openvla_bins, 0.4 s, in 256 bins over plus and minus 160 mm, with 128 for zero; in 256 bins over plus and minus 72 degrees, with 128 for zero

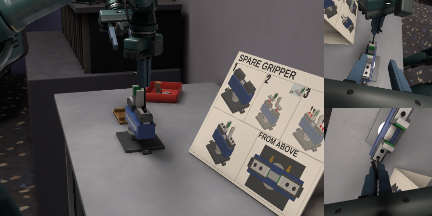R -46 -66 1302, 0 95 31, 54 -26 80, 5. L -106 -181 1422, 22 80 -56, -96 9 -26, 42. Base. Camera 541, 0 -95 -31

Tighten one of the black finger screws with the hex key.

127 128 126 127 42 99 0 128 128 128 128 128 128 98 128 128 128
